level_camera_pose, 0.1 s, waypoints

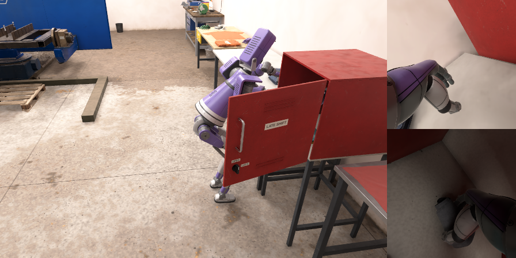R 948 934 1730, -23 92 -31, 95 28 14, 57, tips 15 14 124, 21 86 125, 4 86 125, -13 80 121. L 747 814 2154, 34 94 -1, -94 34 0, 47, tips 15 -16 124, 21 -78 125, 4 -78 125, -12 -78 122. Base. Camera 1742, 0 50 87, 100 0 0
R737733683477592469595528514057t500500500i500500500m500500500r500500500 L687703789534594499406534500047t500500500i500500500m500500500r500500500 B500500500

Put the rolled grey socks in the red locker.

R738733683476592469595529514070t500493500i500508499m500505499r500507500 L687703789535594499406535500046i500501500m500501500r500501500
